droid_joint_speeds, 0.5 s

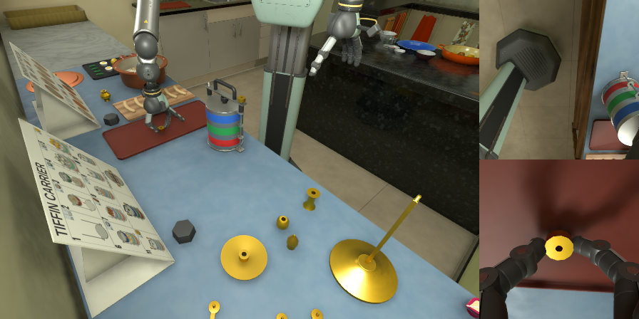R joints 89 38 -124 74 -56 8 -32, 583 -341 889, 0 -1 -100, -94 34 0, 20, tips 0 -20 145, 23 94 136, 0 18 146, -23 93 137. L joints 136 45 -127 123 -71 25 -52, 449 243 1182, -1 0 -100, 83 -56 0, 126, tips 0 85 139, 23 -84 140, 0 -84 140, -23 -84 140. Torso joints 865. Base. Camera 1237 248 1456, -70 -26 -67, -37 93 2

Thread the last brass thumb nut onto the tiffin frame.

[0.39, 0.11, 0.02, 0.44, -0.26, 0.03, -0.14, 0.96, 0.000, 0.000, 0.000, 0.000, -0.021, 0.011, 0.000, 0.000, 0.000, 0.000, -0.010, 0.005, -0.01, 0.00, 0.00, 0.00, 0.00, -0.01, 0.00, 0.00, 0.000, 0.000, 0.000, 0.000, 0.000, 0.000, 0.000, 0.000, 0.000, 0.000, 0.000, 0.000, 0.003, 0.000, 0.000, 0.000]
